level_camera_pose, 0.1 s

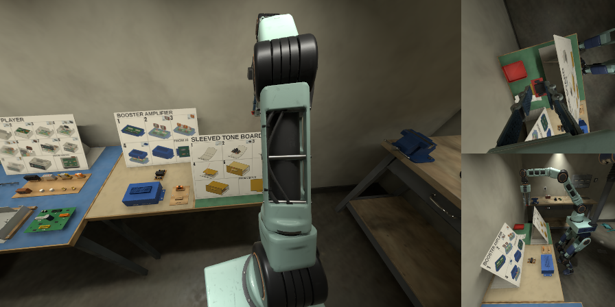R 116 330 625, 0 100 0, 9 0 -100, 32. Base. Head -14 44. Camera 665, 0 69 72, 100 0 0
R529582406500600500509500400032 B500500500 E500500

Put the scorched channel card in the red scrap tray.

R529582406500600500509500400000 B502490500 E499500
